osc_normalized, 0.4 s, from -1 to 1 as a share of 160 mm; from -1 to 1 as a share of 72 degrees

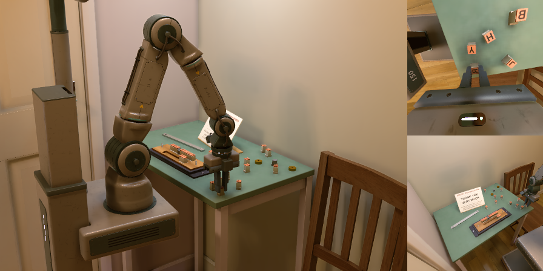R 365 -38 27, 0 1 -100, 100 4 0, 15. Base. Camera -496 -1549 843, 44 83 -34, 88 -47 0

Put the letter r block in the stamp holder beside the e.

[0.001, 0.001, 0.179, 0.000, 0.000, 0.000, 0.78, 0.000, 0.000, 0.000]
